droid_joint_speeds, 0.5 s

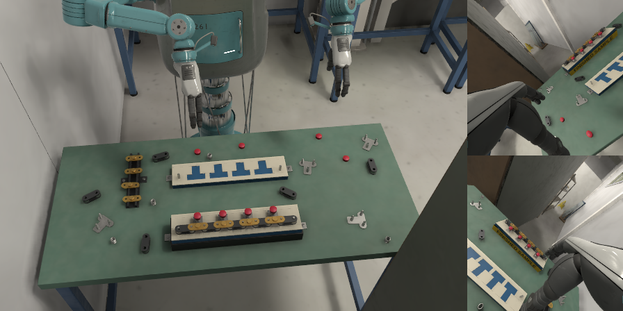R joints 117 30 -102 107 -109 75 -99, 515 -92 290, 0 0 -100, 100 0 0, 96, tips 15 -12 123, 21 106 124, 4 106 125. L joints 125 84 -112 132 69 -69 51, 417 338 257, 0 0 -100, -100 0 0, 96, tips 15 12 123, 21 -106 124, 4 -106 125. Torso joints 369. Base. Camera 1407 -97 1170, -63 8 -78, 13 99 -1

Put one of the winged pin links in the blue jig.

[0.01, 0.01, 0.00, 0.02, 0.00, 0.00, 0.01, 0.00, 0.000, 0.000, 0.000, 0.000, 0.000, 0.000, 0.000, 0.000, 0.000, 0.01, 0.00, 0.00, 0.02, 0.00, -0.01, 0.01, 0.00, 0.000, 0.000, 0.000, 0.000, 0.000, 0.000, 0.000, 0.000, 0.000, 0.000, 0.213, 0.178, -0.044]
